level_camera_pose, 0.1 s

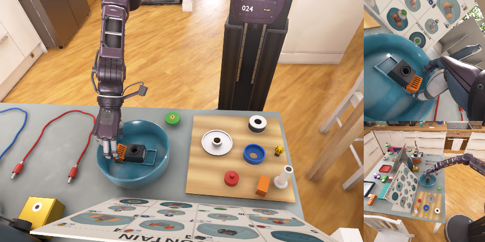R -209 512 354, -8 100 -4, -12 -5 -99, 52, tips 13 7 105, 20 72 106, 5 72 105, -8 34 56, -18 33 50. Base. Camera 1433, -5 76 65, 100 6 0
R448628338492600496488495401052t500500500i500500500m500500500r500500500l500500500 B500500500

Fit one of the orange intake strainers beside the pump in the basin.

R447628338505600498488499401054t500499500m500501500
